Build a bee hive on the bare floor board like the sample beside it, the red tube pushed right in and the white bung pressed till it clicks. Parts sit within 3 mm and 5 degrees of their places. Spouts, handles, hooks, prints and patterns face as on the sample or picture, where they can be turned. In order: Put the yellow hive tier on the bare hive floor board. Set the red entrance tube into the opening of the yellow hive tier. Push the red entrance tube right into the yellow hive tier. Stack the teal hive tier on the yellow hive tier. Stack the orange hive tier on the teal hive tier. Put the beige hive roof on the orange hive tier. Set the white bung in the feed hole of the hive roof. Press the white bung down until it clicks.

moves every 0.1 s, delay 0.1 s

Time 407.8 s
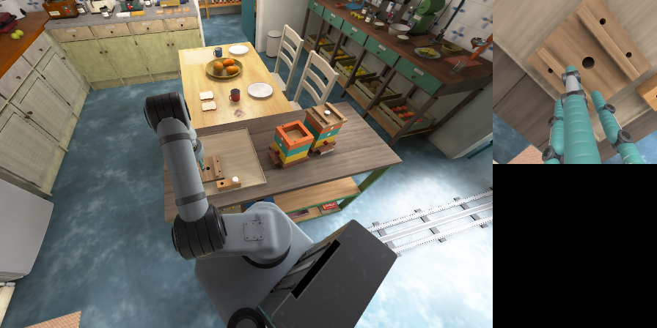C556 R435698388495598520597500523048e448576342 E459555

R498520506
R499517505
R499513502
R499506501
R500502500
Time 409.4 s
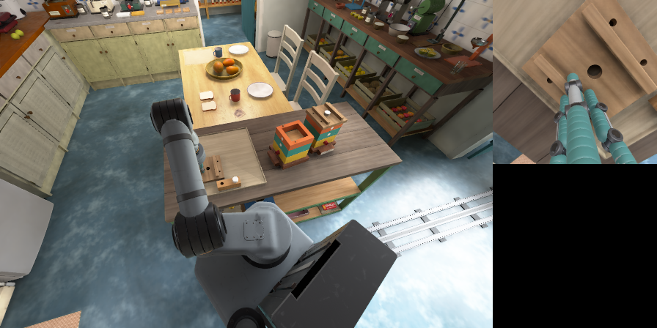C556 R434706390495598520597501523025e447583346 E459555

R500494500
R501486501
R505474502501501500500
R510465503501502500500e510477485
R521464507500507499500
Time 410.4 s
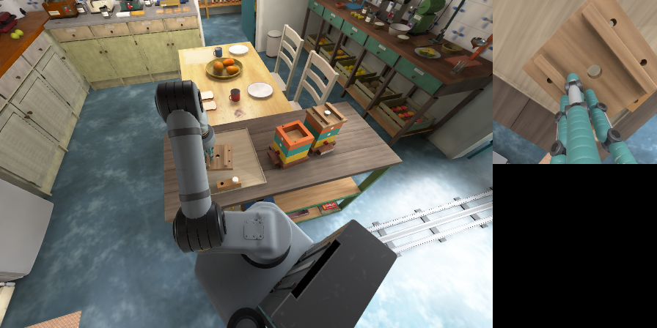C556 R454680397499598521600501497025e461565340 E459555

R542471516501517500500
R542472516500516500500
R543473516500516499500
R543474517500517499500
R543475516500517499500
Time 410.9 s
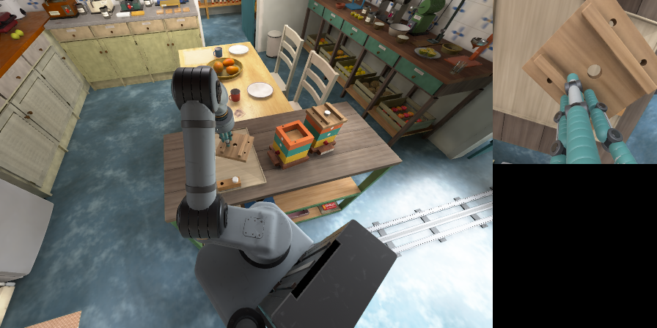C556 R478665405506598520594501466025e472559342 E459555

R544476516501516499500
R546479516501516500500
R546480515500516500500
R547482516500515499500
R547484516500515499500
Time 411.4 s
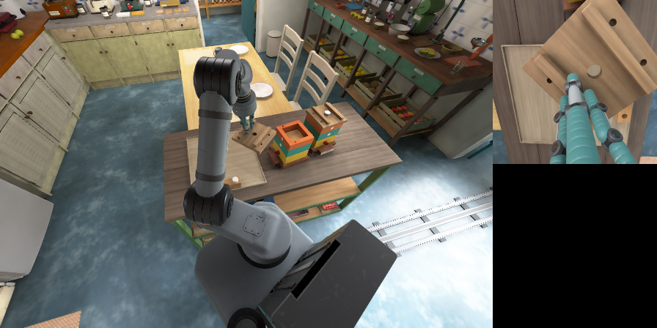C556 R503653414511598517578501438025e484558349 E459555

R548488515501516500500
R549491515501516499500
R550493515500516499500
R550495515500515500500
R550497515501514500500
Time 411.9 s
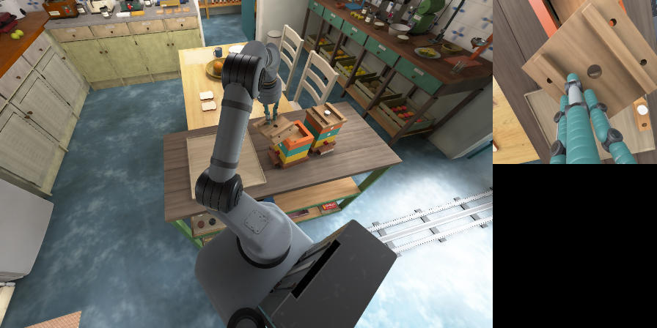C556 R533647423516598512553501416025e499563361 E459555

R549498514501514499500
R542504511500511499500e526519518
R532511508500506499500
R518514505501503499500
R507512502
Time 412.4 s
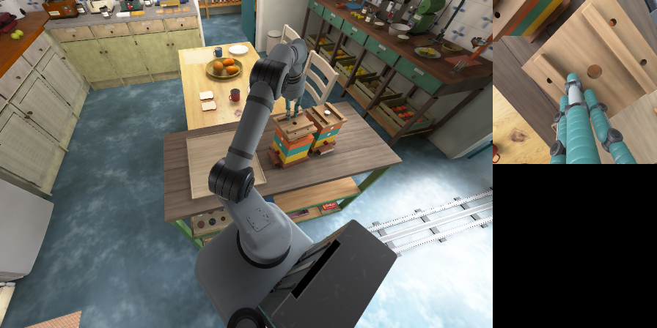C556 R553651428518598509539501408025e512572369 E459555

R500506499
hold
hold
hold
R501503499498500500500
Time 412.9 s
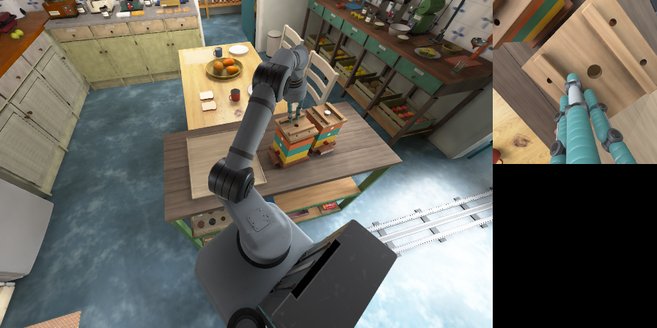C556 R553653428518598510538502408025e513572369 E459555

R501506498
R501508499499499499500
R500507499499499499500
R499506498
R500505499
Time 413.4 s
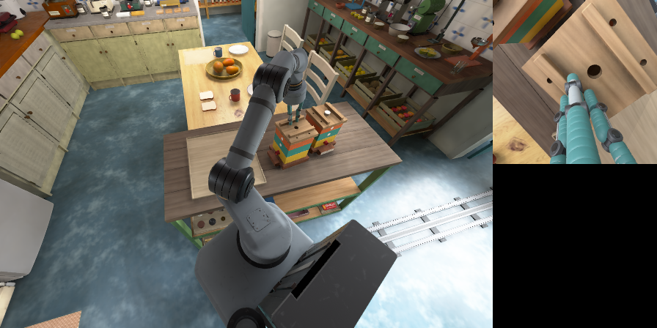C556 R554657428519598508539500408025e513574371 E459555

R500505500
R500504500
R499502499
hold
hold
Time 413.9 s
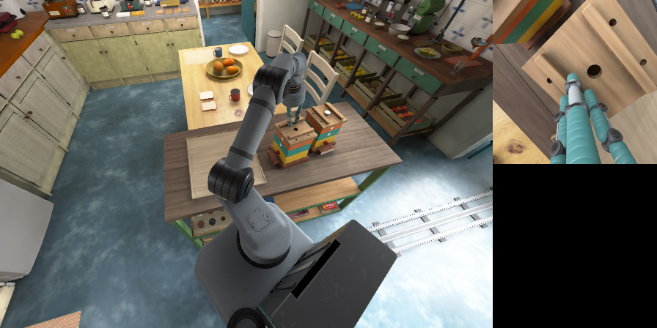C556 R554660428519598508539500408025e513575371 E459555

hold
R500501500500500500515
hold
hold
hold
R500500500
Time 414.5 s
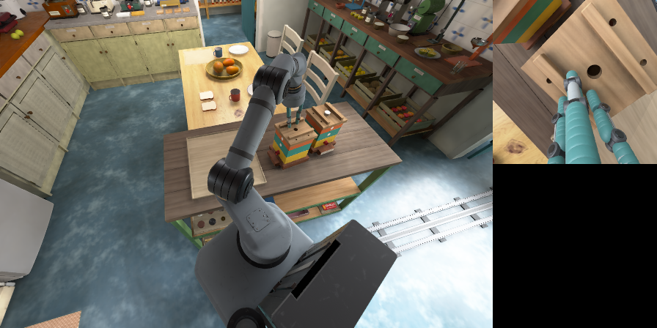C556 R554660428519598508539500408040e513575371 E459555

hold
R500497499
R498491499
R496481498
R492470496
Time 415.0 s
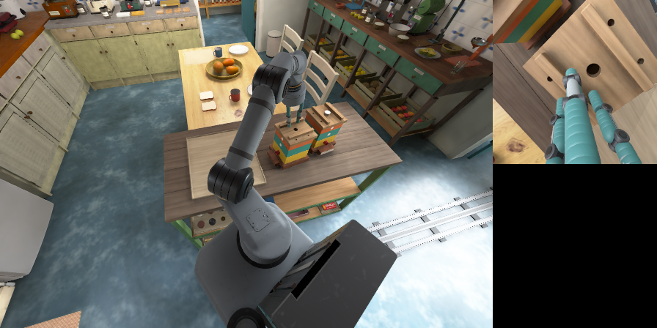C556 R553656427519598508539500408040e512573370 E459555

R487469491499501500500
R480478485499503501500
R473492479500506502500
R467506473500508503500
R462515469500510504507
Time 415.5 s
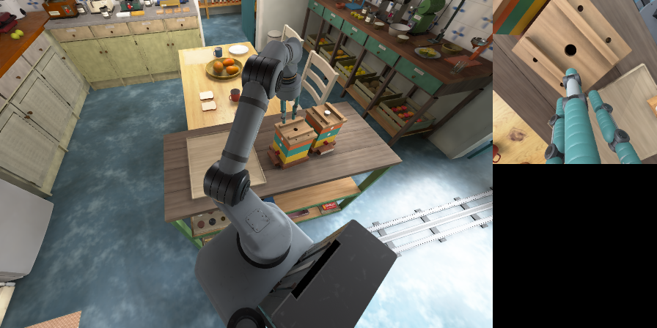C556 R538648416516598507529502404041e503564361 E459555

R461518468500511504500
R462519468499511503500
R462520468499511504500
R462521468499511504500
R463522468499511504500
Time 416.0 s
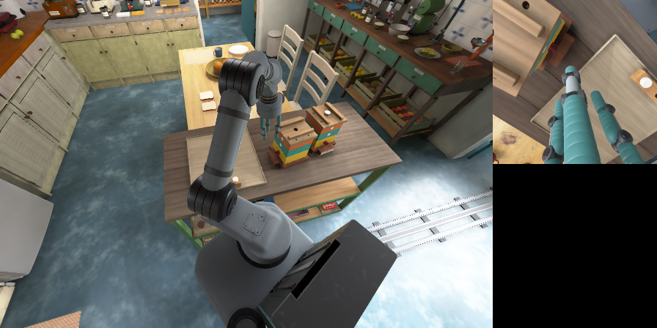C556 R519658401511599505510504401047e491560348 E459555

R463523469499511504500
R463524469499511503500
R464525469499511503500
R465527470499511504500e488506486
R465528471499511504500
